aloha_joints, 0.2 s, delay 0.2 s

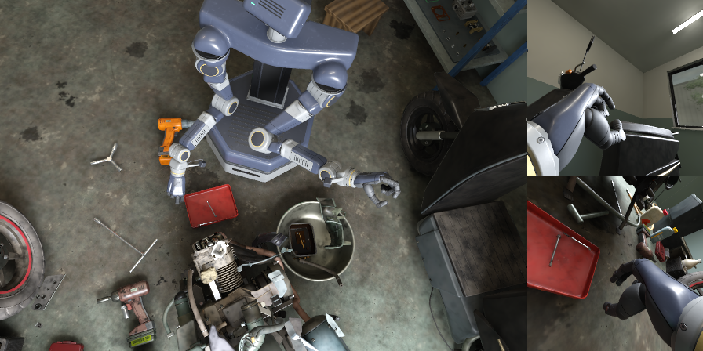R joints 81 -7 -57 85 15 -48 -53, 445 -269 112, 4 -18 -98, 95 30 -1, 42, tips 15 18 125, 23 74 126, 6 75 125, -10 40 66, -21 39 60. L joints -40 52 83 113 -35 15 14, 453 484 677, 66 75 4, 41 -32 -86, 12, tips 18 -28 106, 17 -66 108, 6 -43 74, -10 -40 66, -22 -39 60. Torso joints 22. Base. Camera 881 62 1641, -38 1 -92, -24 97 11
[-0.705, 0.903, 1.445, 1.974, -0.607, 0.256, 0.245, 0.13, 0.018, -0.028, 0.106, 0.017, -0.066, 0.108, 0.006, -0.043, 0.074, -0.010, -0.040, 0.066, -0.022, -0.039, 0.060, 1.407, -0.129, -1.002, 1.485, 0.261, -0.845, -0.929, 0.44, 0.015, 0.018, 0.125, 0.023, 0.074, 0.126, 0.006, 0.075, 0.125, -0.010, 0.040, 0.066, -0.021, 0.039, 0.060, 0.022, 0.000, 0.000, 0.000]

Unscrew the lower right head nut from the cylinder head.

[-0.705, 0.903, 1.445, 1.974, -0.607, 0.256, 0.245, 0.13, 0.018, -0.027, 0.106, 0.017, -0.067, 0.108, 0.006, -0.044, 0.073, -0.010, -0.040, 0.066, -0.022, -0.039, 0.060, 1.407, -0.037, -1.104, 1.420, 0.112, -0.546, -0.597, 0.21, 0.015, 0.027, 0.125, 0.023, 0.063, 0.126, 0.006, 0.063, 0.125, -0.010, 0.041, 0.067, -0.021, 0.039, 0.060, 0.022, 0.000, 0.000, 0.000]
